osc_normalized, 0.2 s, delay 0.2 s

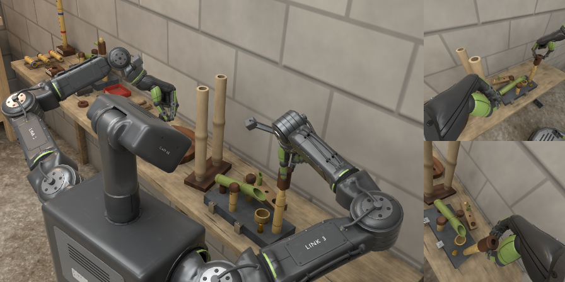R 531 -68 258, 0 0 -100, 97 24 0, 28, tips 14 24 124, 24 68 125, 6 66 125, -10 43 56, -22 42 51. L 461 301 314, -18 -49 -86, -94 34 0, 0, tips 15 -41 124, 23 -50 125, 6 -49 125, -10 -42 60, -22 -40 55. Base. Camera -389 -515 971, 67 52 -53, 63 -78 4

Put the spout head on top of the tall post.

[0.004, 0.001, -0.022, -0.005, 0.032, -0.014, 0.73, 0.000, 0.000, 0.000, 0.000, 0.000, 0.000, 0.000, 0.000, 0.000, 0.000, 0.000, 0.000, 0.000, 0.000, 0.000, 0.000, 0.000, 0.000, 0.000, 0.000, 0.000, 1.00, 0.000, 0.000, 0.000, 0.000, 0.000, 0.000, 0.000, 0.000, 0.000, 0.000, 0.000, 0.000, 0.000, 0.000, 0.000, 0.000, 0.000, 0.000]
